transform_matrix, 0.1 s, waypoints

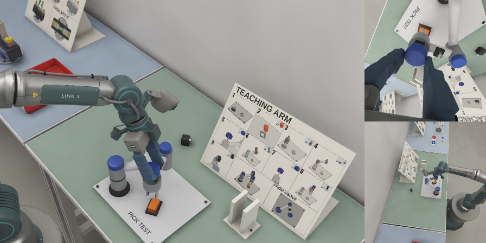R 434 -212 204, 16 -27 -95, 87 50 0, 46. Base. Camera -37 -832 1134, 48 53 -70, 74 -67 0
matrix: -0.471 0.868 0.156 0.434 0.826 0.496 -0.267 -0.212 -0.310 0.003 -0.951 0.204; gripper: 0.046
base: 0.000 0.000 0.000

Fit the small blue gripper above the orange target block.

matrix: -0.474 0.866 0.162 0.433 0.822 0.501 -0.271 -0.212 -0.316 0.005 -0.949 0.194; gripper: 0.037
base: 0.001 0.001 -0.001
